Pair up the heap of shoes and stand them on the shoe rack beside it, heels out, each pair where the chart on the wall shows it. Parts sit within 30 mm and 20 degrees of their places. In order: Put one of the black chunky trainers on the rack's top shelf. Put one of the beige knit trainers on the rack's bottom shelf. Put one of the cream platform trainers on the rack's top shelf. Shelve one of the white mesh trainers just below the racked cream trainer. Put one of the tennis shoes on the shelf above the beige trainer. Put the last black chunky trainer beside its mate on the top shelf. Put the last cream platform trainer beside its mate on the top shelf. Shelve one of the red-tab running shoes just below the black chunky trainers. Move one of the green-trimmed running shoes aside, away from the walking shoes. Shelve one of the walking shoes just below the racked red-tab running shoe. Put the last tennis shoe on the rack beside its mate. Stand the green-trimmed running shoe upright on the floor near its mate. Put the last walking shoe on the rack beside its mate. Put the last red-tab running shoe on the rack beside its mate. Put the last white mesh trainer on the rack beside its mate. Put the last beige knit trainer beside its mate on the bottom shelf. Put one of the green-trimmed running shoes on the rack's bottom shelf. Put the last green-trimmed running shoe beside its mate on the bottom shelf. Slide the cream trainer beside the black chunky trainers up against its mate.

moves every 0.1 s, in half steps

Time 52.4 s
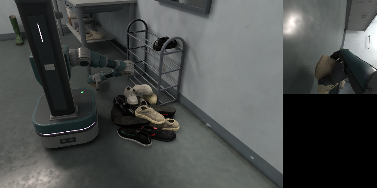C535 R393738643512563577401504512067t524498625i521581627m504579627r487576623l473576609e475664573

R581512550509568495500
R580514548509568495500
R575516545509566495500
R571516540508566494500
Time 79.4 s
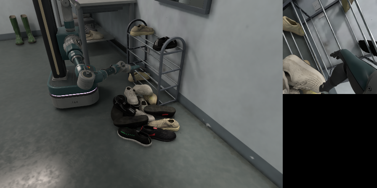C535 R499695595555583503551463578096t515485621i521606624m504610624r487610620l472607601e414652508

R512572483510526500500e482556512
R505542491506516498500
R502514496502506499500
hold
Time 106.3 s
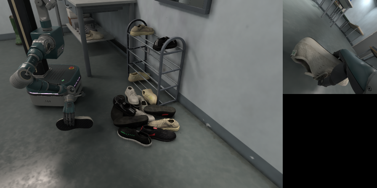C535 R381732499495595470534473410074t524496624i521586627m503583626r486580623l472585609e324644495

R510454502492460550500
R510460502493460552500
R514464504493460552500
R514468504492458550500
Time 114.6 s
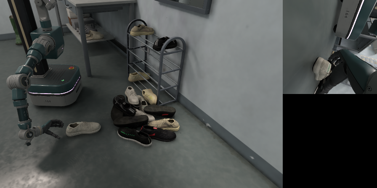C535 R362744489586546522476500597094t519475618i520586627m503583627r486580623l472585609e317652497

R525506518496498508500t496517506i501515498m501518499r502519499l500513497
R550514537494494515500t496512505i501520497m501524499r502527498l500518494
R557518539493494513500t498507502i500518496m501521497l500515494
R548518531495496509500r500511498
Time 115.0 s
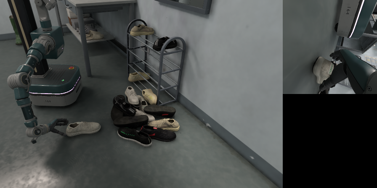C535 R368746494582553522473500596096t515487623i521604625m504603626r488602622l472599605e319649496

R537516524498498507500i500502499m500503499r500504499l500504497
R529514517498498504500l500504498
R523514512
R523512510l499504498
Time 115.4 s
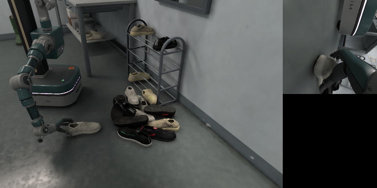C535 R376750498579556523472501596096t515486622i521605625m504609624r488608621l473604603e321652497

R523512510
R522512508
R520512509
R519512508
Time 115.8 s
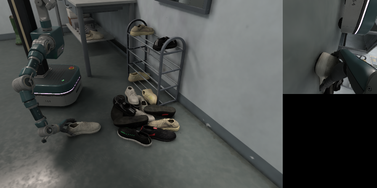C535 R381754500579556523472501596096t515486622i521604625m504609624r488609621l472607601e322656498

R514508504
R504502502
hold
hold
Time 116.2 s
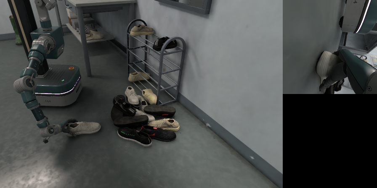C535 R382755500579556523472501596096t516486622i521604625m504609624r488609621l472607601e323658499

Rt499500500
Rt499500499
hold
R498500501t500498498
Rt502497498
Rt500498498
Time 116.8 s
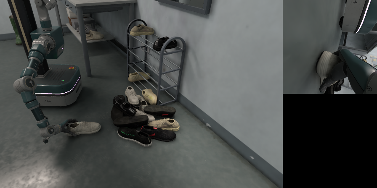C535 R382755500579556523472501596096t516483619i521605625m504609624r488609621l472607601e323658499

Rt500499499
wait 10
Rt500501502
Rt500503503
Rt500503502
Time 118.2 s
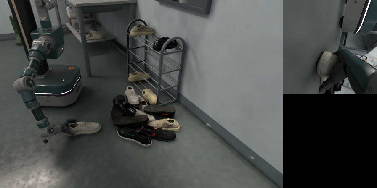C535 R382755501579556523472501596096t515485622i521605624m504609624r488609621l472607601e323658499

Rt499494498i500502499m500490501r500492501l500494503
Rt501503501i501496501m500481501r499483503l500485507
Rt503519503i501481504m499482501r498481503l496484507
Rt505530505m499485501r499481501l497483505
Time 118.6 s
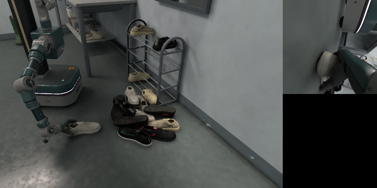C535 R382755501579556523472501596096t515486622i521599626m504594625r487596623l471596606e323658499

R500498500t505533502i500508498m500486501r500481499l500484503
Rt505534498i500510498m501486500r501482498l502487502
Rt505540496m501485499r502482497l503490500
Rt503539496l502492499
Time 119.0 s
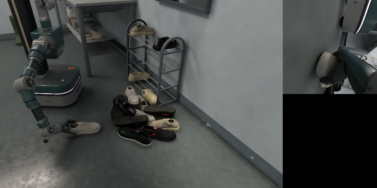C535 R382754500580556522472502596071t520505625i522597627m503585627r486583623l470577610e323657498

Rm501485498l503491499
Rt501538495l504488499
Rt500538495l505485498
hold
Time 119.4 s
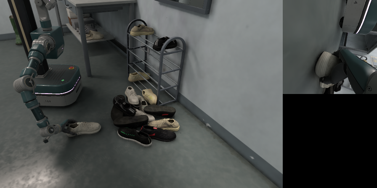C535 R383754500580556522471503596071t522505626i522597627m503584627r486582623l470574610e323657498

hold
R497486503
R497466503
R499450498
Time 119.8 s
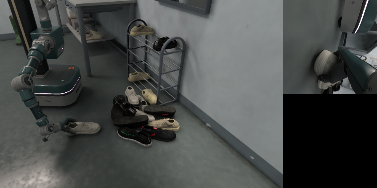C535 R382751501579557523471502596068t530507626i522597627m502584627r487579623l471570609e322653497

R500442497
R500436497
R499438498
R502458499
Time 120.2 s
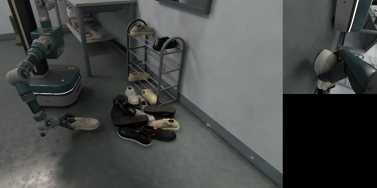C535 R382738500579557522472502596067t532508625i522597627m502584627r487578623l472569609e322640494

hold
hold
hold
R509462511499506498500
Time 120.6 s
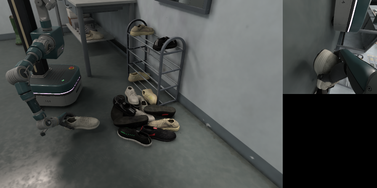C535 R382737500579557523472501596067t532508625i522597627m502584627r487578623l472569609e322638494

R520430525499514498500
R532416543497516497500
R539424558499514498500
R548428566499514498500
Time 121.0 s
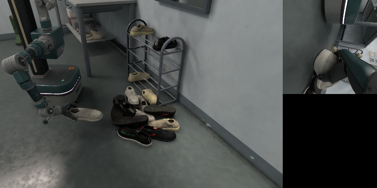C535 R390721510581557512483503599067t532508625i522597627m502584627r487578623l472569609e324620493

R552434571497512497500
R553440575497510497500
R554440577500510497500
R554442577500510497500
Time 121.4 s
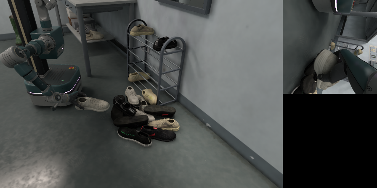C535 R400710524583556505491504599067t532508625i522597627m502584627r487578623l472569609e324610494

R554444577500510497500
R556446578499510498500
R556446578497512497500
R556446578497512497500
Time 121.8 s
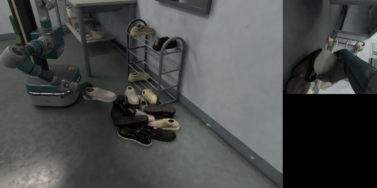C535 R412699540583556498499506600067t532508625i522597627m502584627r487578623l472569609e323610494

R554446577500512497500
R549448571500512497500
R542454561497510497500
R526470538
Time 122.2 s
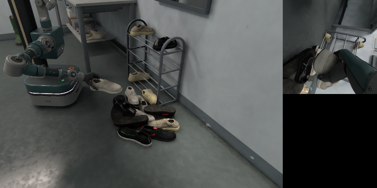C535 R422689554583555490508507599067t532508625i522597627m502584627r487578623l472569609e322622493

R510486512500502497500
hold
hold
B501500501
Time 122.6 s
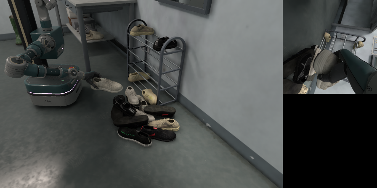C535 R423688555583555489509506599067t533508625i522597627m502584627r487578623l472569609e323624493

B500497505
B499491513
R500498500 B498484523
B498477533
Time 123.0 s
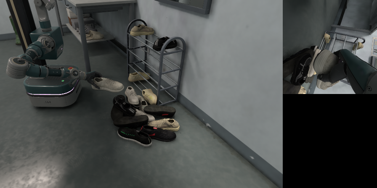C535 R425688556583555493504506600067t533508625i522597627m502584627r487578623l472569609e327624490

B498470542
B497465550
B497460557
B496455564
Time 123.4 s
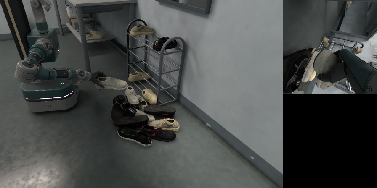C535 R433688559583555506489506599067t532508625i522597627m502584627r487578623l472569609e344624480

B497451570
B497448575
B497445579
B497443582
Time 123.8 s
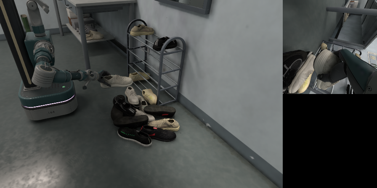C535 R441688565581555522470506595067t532508625i522597627m502584627r487578623l472569609e372624469

B497442583
B497442584
B497442583
B497443582
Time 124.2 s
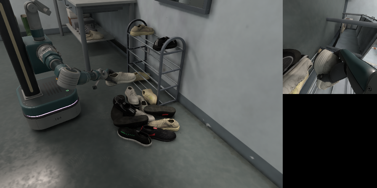C535 R449688574573555541448506585067t532508625i522597627m502584627r487578623l472569609e406624465

B497445579
B497448575
B497452570
B497456564
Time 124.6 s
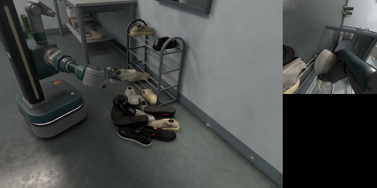C535 R455688584562555556430506571067t532508625i522597627m502584627r487578623l472569609e437624468

B497460557
B497466549
B497472541
B498478532
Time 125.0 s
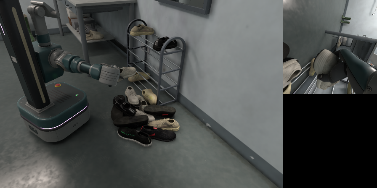C535 R457688592552555565420506559067t532508625i522597627m502584627r487578623l472569609e457624474

B498484522
B499491513
hold
hold
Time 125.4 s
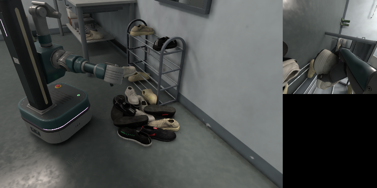C535 R458688594550555567418506556067t532508625i522597627m502584627r487578623l472569609e463624476

hold
hold
R484484528500508513500
R464468557499516524500
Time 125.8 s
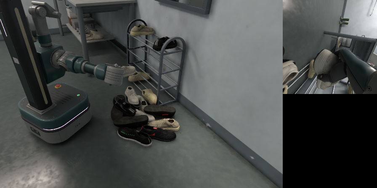C535 R456686598549558565420501560067t533508625i522597627m502584627r487578623l472568609e463626477

R449454577499516527500
R445450581496514524500
R441448583495510519500
R439448583494506515500
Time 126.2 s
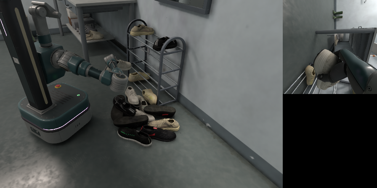C535 R444677614544568558426491567067t533508625i522597627m502584627r487578623l472568609e467647492

R441450583495504509500
R441452583495504504500
R441452586494504499500
R442454588494506492500
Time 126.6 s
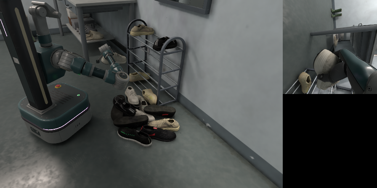C535 R432668632544573553429492570067t533508625i522597627m502584627r487578623l472568609e467660521

R449456590495508484500
R459462590497512477500
R477472580500516472500
R494486566506516469500
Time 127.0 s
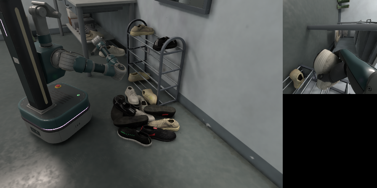C535 R426661650560565546436505576067t533508625i522597627m502584627r487578623l472568609e460660550

R513498548510516468500
R522506534512516470500
R517506517509510480500
hold
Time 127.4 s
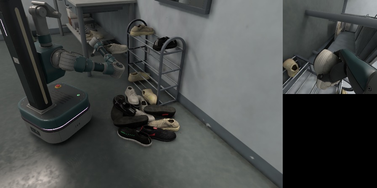C535 R430662656574552543444511582067t533508625i522597627m502584627r487578623l472568609e456660557

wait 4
R499498498
hold
R499498498
R499498498
hold
R499498498
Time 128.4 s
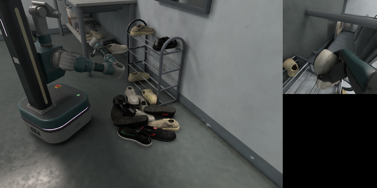C535 R430662656574551544444511582067t533508625i522597627m502584627r487578623l472568609e456660557

R515500509497502497500
R545502528496502495500
R571502543493502495500
R583502549493502495500
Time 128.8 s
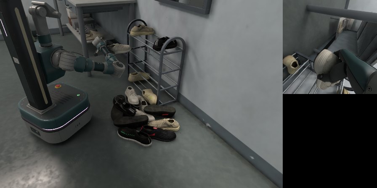C535 R439663661575551541445514583067t533508625i522597627m502584627r487578623l472568609e457658557

R586502549493500495500
R587502550497500497500
R586500549
R585500547
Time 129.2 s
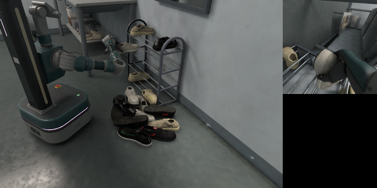C535 R458663671576552539446518582067t533508625i522597627m502584627r487578623l472568609e457654559

R583498546
R578498545
R572498542
R567500538
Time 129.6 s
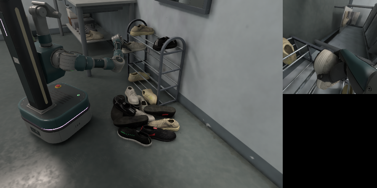C535 R475664680576552539446517583067t533508625i522597627m502584627r487578623l472568609e456650564

R558498533500498497500
R548498528
R540498524
R535500521500500500500
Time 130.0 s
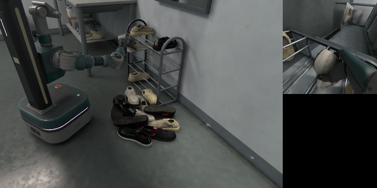C535 R487664686576551539446517582067t533508625i522597627m502584627r487578623l472568609e453646570

R524504517500500503500
R512514508497500505500
R503514503497500505500
R497506500
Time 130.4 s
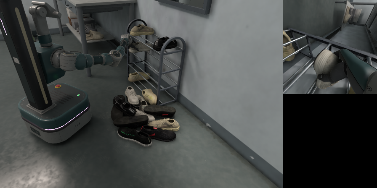C535 R490666689574555538445517582067t532508625i522597627m502584627r487578623l471568609e450644574

hold
R499504498
hold
Rt487491501i499503499m499516500r500516500l503511500
Rt486492501m499519500r500519500l504514499
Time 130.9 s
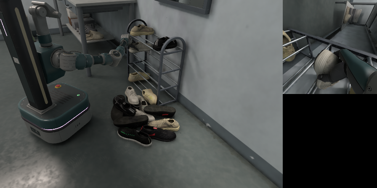C535 R490667689574555538445517582069t530508626i521598627m502586627r486581623l471571609e450644574

Rt488494500m500519499r501519499l505517498
Rt498490496i500500499r500514498l504513497
Rt504490496i500499500m500498500r499504500l501506499
Rt500489497m501494500r500499500l499502500
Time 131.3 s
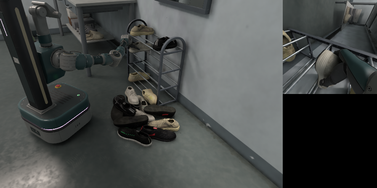C535 R490667689574555538445517582091t520495624i521599625m501604627r486602622l476589607e450645573

Rt495496500l498501501
Rt492498500m502498499r501498499
Rt494498500l499503500
Rt496498499m501500499l499504499
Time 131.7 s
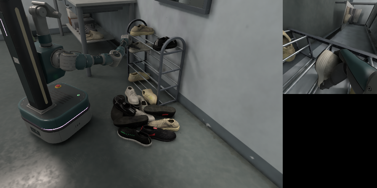C535 R490667689574555538445517582094t514489623i521599626m503598626r487599622l474591608e450645573

Rl499505499
Rt499500500l499505498
Rl499504498
R487494493t503502501i500504499m500505500r500505500l499506497
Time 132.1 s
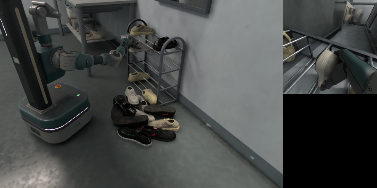C535 R490667689574555538445517582095t512488623i521599626m504598625r487599622l473597606e450645573

R465484479
R445476470
R434472463e526506466
R432464460500504500500i500501500
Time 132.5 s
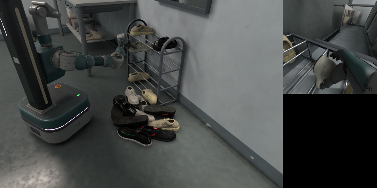C535 R482664684574555538445517582096t515490624i521603625m504603626r487603622l472602603e455647567

R435446458500512500500
R444444453499522498500
R458454442497530497500
R472484430497534497500
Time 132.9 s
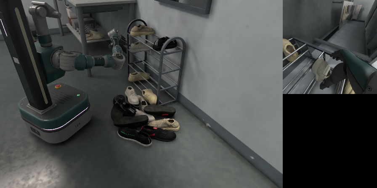C535 R469654674578554530454518587096t515490624i521604625m504603626r487603622l472602603e458646564

R487518423497536497500
R500550423497534497500
R506566428497530497500
R510576433499528498500
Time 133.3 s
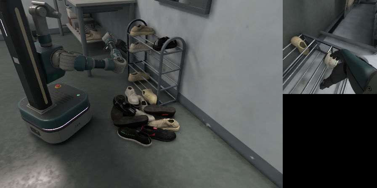C535 R468662656585553508479520596096t515490624i521603625m504603625r487604622l472602603e460651557

R511582440499526498500
R510586446497524497500
R508586450497524497500e497534474
R505582455499522498500
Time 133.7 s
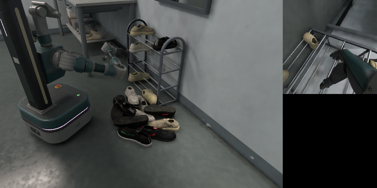C535 R470679644585551492496521598096t515490624i521603625m504603626r487604622l472602603e460660550

R500576462499520498500
R499556473499514498500
R498526488
hold
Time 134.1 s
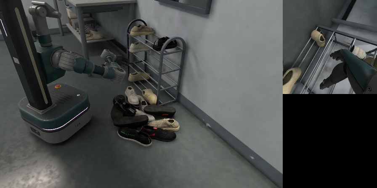C535 R470691638585551483506521597096t515490624i521603625m504603625r487604622l472602603e458665548

hold
B500501499
B502506495
B504515487
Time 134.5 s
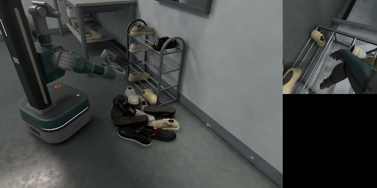C535 R470691638584551483507521597096t515490624i521603625m504603626r487604622l472602603e458665548

B508526477
B511536467
B514545458
B516553452
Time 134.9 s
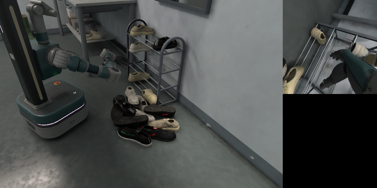C535 R470691637582551474517522596096t515490624i521603625m504603625r487604622l472602603e450665549

B519559447
B521563443
B522565440
B522565439
